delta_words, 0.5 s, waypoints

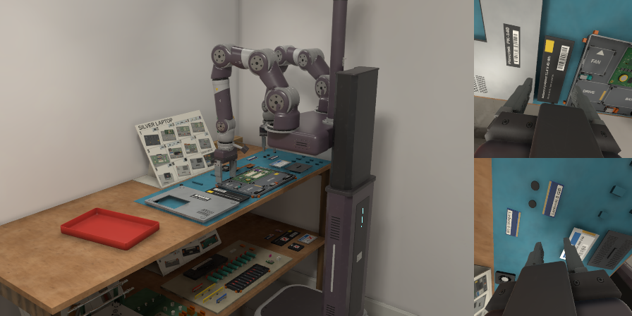R 160 717 2450, 0 100 -2, 99 -1 -16, 42. L -48 696 1976, -1 100 1, 62 0 79, 80. Base. Camera 785, 0 30 95, 100 0 0

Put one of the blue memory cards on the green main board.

R right 27 down 15 away 73 cw 26 L left 1 down 1 tipaway 0 B500500500
